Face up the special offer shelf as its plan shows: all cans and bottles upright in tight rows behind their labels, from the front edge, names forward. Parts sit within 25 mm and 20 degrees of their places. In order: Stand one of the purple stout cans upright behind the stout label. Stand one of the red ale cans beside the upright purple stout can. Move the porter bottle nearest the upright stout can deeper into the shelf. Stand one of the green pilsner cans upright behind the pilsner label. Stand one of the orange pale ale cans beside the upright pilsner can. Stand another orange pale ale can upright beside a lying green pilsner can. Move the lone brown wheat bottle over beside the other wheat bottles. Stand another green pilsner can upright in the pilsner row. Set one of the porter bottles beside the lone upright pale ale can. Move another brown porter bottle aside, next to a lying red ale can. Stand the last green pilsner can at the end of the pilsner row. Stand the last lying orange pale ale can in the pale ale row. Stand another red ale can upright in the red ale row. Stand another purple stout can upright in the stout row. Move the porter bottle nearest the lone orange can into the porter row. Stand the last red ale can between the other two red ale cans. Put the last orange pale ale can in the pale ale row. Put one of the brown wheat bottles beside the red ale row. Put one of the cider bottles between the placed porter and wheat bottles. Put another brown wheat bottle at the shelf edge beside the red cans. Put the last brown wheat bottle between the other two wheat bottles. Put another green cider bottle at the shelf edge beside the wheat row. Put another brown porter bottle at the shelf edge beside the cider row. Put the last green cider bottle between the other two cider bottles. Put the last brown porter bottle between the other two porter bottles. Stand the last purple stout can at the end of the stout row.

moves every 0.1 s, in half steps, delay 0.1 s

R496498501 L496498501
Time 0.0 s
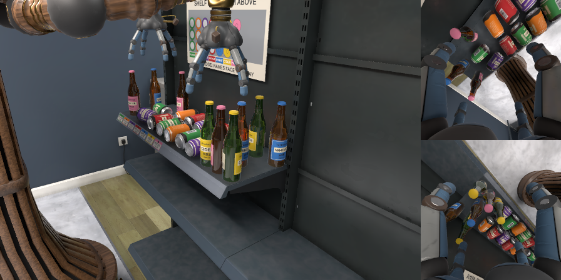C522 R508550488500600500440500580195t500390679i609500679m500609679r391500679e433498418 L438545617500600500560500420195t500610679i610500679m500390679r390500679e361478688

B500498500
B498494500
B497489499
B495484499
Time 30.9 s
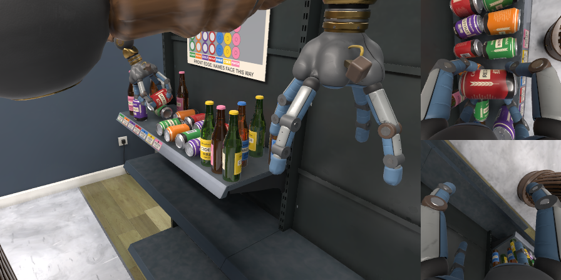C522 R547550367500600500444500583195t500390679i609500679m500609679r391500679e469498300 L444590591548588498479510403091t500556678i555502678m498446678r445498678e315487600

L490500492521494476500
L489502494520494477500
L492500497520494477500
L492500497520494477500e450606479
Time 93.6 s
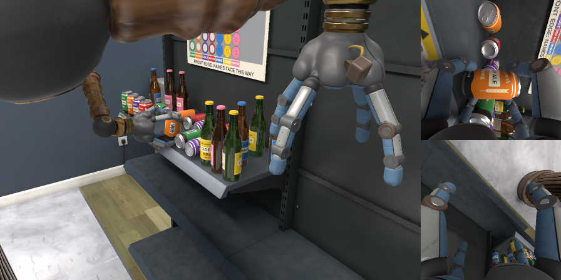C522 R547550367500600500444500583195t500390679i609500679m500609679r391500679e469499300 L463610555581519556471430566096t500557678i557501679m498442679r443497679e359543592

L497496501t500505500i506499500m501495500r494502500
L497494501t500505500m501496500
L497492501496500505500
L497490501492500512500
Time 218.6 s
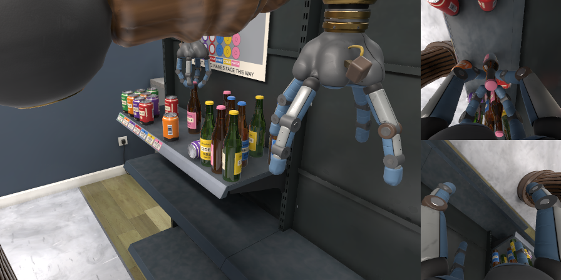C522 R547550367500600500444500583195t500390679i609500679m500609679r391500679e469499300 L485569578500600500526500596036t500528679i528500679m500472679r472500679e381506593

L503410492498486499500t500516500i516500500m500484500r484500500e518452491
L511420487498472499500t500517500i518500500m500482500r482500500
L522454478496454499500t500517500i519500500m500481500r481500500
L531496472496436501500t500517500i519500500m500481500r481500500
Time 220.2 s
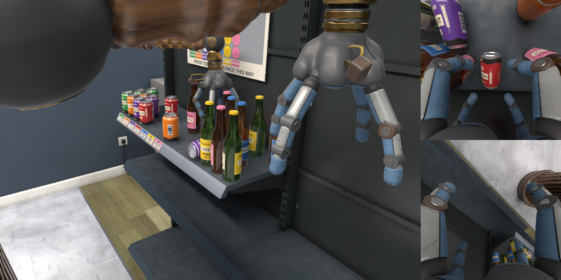C522 R547550367500600500444500583195t500390679i609500679m500609679r391500679e469499300 L509598557505599491403507524107t500563679i564500679m500436679r436500679e402522579

L496510501
hold
hold
hold
hold
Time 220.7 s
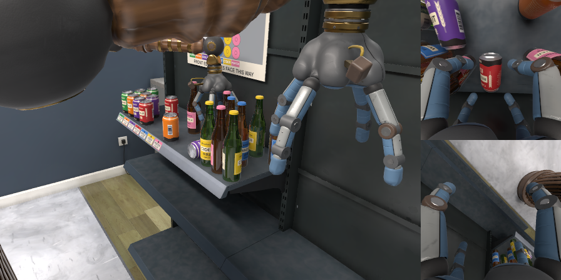C522 R547550367500600500444500583195t500390679i609500679m500609679r391500679e469499300 L509600557505599491403507524107t500563679i564500679m500436679r436500679e401524579

L498512499
L499530497
L499552496e514522484
L502564494t500497500i497500500m500503500r503500500e513528481
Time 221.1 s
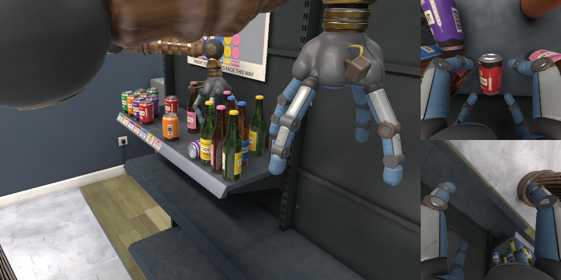C522 R547550367500600500444500583195t500390679i609500679m500609679r391500679e469499300 L509605557505599491403507524107t500563679i564500679m500436679r436500679e402526578

L500554494t500491500i492500500m500509500r509500500e510528482
L499536497t500495500i495500500m500505500r505500500
L496518501t500494500i495500500m500506500r501500500
Lt500498499m499503499r503500499
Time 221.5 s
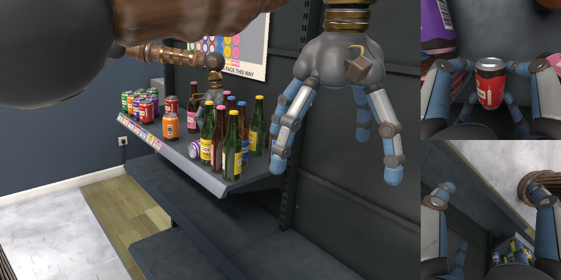C522 R547550367500600500444500583195t500390679i609500679m500609679r391500679e469499300 L510616556505599491403507524096t500558679i559499679m501442679r441500679e403531575

Lt500494498i492501498m499509498r509500498
Lt500490497i486502497m499515496r515500497
Lt500489498i485502497m499516496r515499497
Lt500490498m498514497r513498497
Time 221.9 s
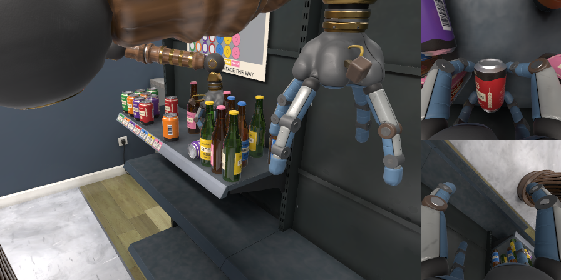C522 R547550367500600500444500583195t500390679i609500679m500609679r391500679e469499300 L510616556505599491403507524091t500555678i557499678m502445678r445502678e403532575

Lr512496497
L498496499i487504497
Li487505497
L497494501
L497482501
L496462501
L496432501i487506497m496512497r511495497
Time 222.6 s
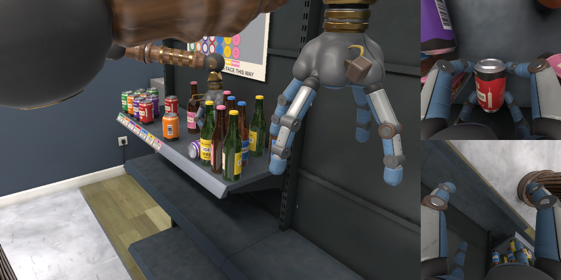C522 R547550367500600500444500583195t500390679i609500679m500609679r391500679e469499300 L510615556505599491403507524090t500555678i556498678m502446678r445502678e403531575

L496404501e503454510
L494380500e504436512
L489370502501500496500i487507497m495512497r512494497e496432518
L475372506504500489500e472442531
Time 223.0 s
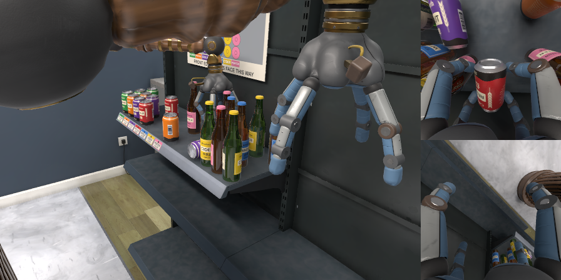C522 R547550367500600500444500583195t500390679i609500679m500609679r391500679e469499300 L510596556506599492403508524090t500555678i556498678m502446678r445502678e402521579

L459380513508502482500e443454544
L442394520512502472500i487508497r511493497e418460554
L432410525514502467500
L423434528517504463500
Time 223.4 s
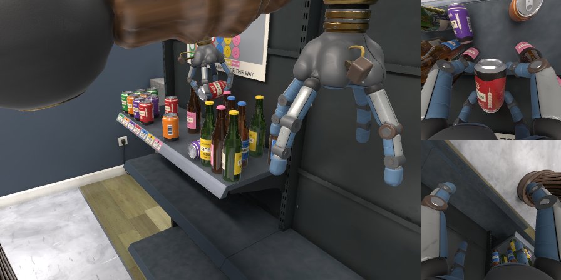C522 R547550367500600500444500583195t500390679i609500679m500609679r391500679e469500300 L503570559520598499405520525090t500555679i556498678m502446678r445501678e387510589

L418456529520504460500
L417480526521502458500i487509496m494512497
L419500527520502460500e363546523
L421518526519502462500e363562510
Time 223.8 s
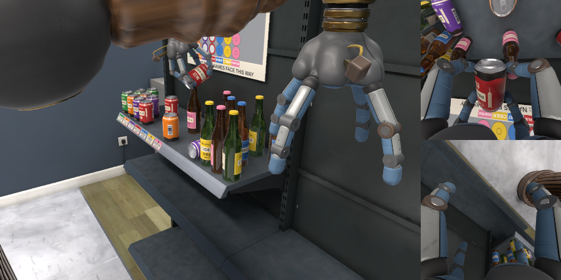C522 R547550367500600500444500583195t500390679i609500679m500609679r391500679e469500300 L486559565549586513416543532090t500555679i556499678m502446678r445501678e357512600

L421532526521502463500e365584494
L424544524521502463500e362604476
L428548526521500463500i487509497m492512498r511492498e363612457
L430550525521500465500
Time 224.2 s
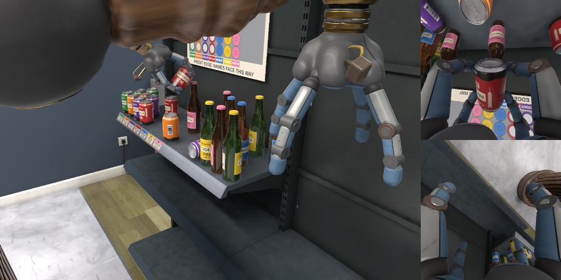C522 R547550367500600500444500583195t500390679i609500679m500609679r391500679e469500300 L471565572572565524432560542090t500555679i556499678m503446678r445501678e326530599

L433550521519500469500e375604427
L440554522519498470500e388580427
L444558521518498472500e398578414
L449560518515498475500e411590397
